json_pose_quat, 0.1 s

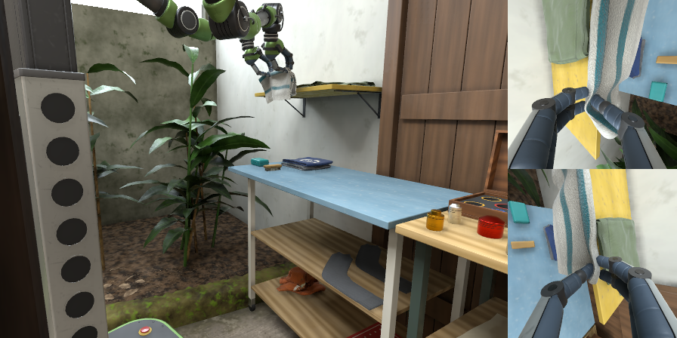R 798 -17 1267, 76 1 -65, 62 -27 73, 1, tips 0 -4 146, 12 13 147, -12 16 147. L 863 142 1269, 66 -32 -68, -63 26 -74, 1, tips 0 5 147, 12 -13 146, -12 -13 146. Base. Camera -309 -888 1073, 71 68 -18, 69 -72 0
{"right": {"position": [0.798, -0.017, 1.267], "rotation": [0.250, 0.722, 0.549, 0.339], "gripper": 0.001, "thumb": [0.000, -0.004, 0.146], "index": [0.012, 0.013, 0.147], "middle": [-0.012, 0.016, 0.147]}, "left": {"position": [0.863, 0.142, 1.269], "rotation": [0.208, -0.502, 0.766, -0.344], "gripper": 0.001, "thumb": [0.000, 0.005, 0.147], "index": [0.012, -0.013, 0.146], "middle": [-0.012, -0.013, 0.146]}, "base": [0.000, 0.000, 0.000]}

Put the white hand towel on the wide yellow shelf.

{"right": {"position": [0.805, -0.007, 1.262], "rotation": [0.251, 0.722, 0.551, 0.334], "gripper": 0.000, "thumb": [0.000, 0.023, 0.129], "index": [0.012, -0.009, 0.137], "middle": [-0.012, -0.006, 0.137]}, "left": {"position": [0.870, 0.152, 1.263], "rotation": [0.203, -0.504, 0.765, -0.346], "gripper": 0.000, "thumb": [0.000, -0.022, 0.129], "index": [0.012, 0.006, 0.138], "middle": [-0.012, 0.006, 0.137]}, "base": [0.030, 0.032, 0.054]}
